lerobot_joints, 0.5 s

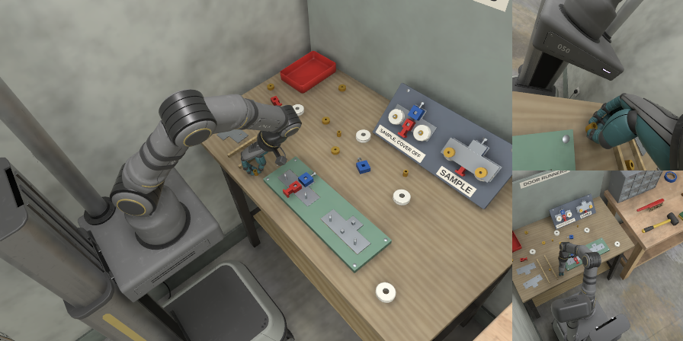R joints 42 37 38 110 1 69 -140, 357 3 16, 0 0 -100, -71 71 0, 3, tips 12 32 103, 19 50 105, 4 46 103. Torso joints 542. Base. Camera 70 -662 891, 25 59 -77, 80 -57 -17
{"j1.pos": 41.9, "j2.pos": 37.0, "j3.pos": 37.9, "j4.pos": 109.8, "j5.pos": 1.4, "j6.pos": 69.1, "j7.pos": -140.1, "grip.pos": 4, "thumb_x.pos": 11.7, "thumb_y.pos": 32.3, "thumb_z.pos": 103.3, "index_x.pos": 18.8, "index_y.pos": 50.1, "index_z.pos": 105.3, "middle_x.pos": 3.6, "middle_y.pos": 45.6, "middle_z.pos": 103.4, "t1.pos": 542.3, "forward.pos": 0.0, "left.pos": 0.0, "turn_left.pos": 0.0}

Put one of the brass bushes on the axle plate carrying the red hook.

{"j1.pos": 43.6, "j2.pos": 32.4, "j3.pos": 39.9, "j4.pos": 109.5, "j5.pos": 3.6, "j6.pos": 73.6, "j7.pos": -140.1, "grip.pos": 0, "thumb_x.pos": 16.5, "thumb_y.pos": 46.4, "thumb_z.pos": 97.3, "index_x.pos": 17.2, "index_y.pos": 35.6, "index_z.pos": 99.3, "middle_x.pos": 3.7, "middle_y.pos": 44.8, "middle_z.pos": 102.5, "t1.pos": 542.3, "forward.pos": -0.1, "left.pos": 0.1, "turn_left.pos": 0.0}
